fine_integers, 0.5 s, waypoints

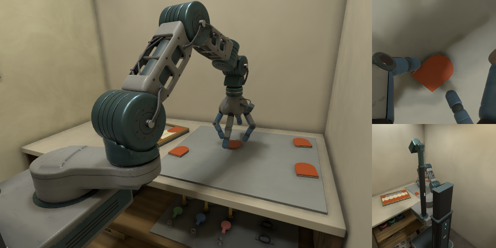R 560 -261 49, 0 0 -100, -3 100 0, 66, tips 0 -43 157, 124 0 138, 0 43 157, -124 0 138. Base. Camera -218 -453 379, 84 43 -33, 43 -90 -5
55971,-26123,4853,505,-31397,14,6634,0,-4276,15739,12403,0,13813,0,4258,15728,-12373,0,13815,0,0,0

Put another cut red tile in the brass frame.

55973,-26145,2273,500,-31398,20,5584,0,-3942,15789,12403,0,13808,0,3991,15790,-12365,0,13836,2,-1,-5
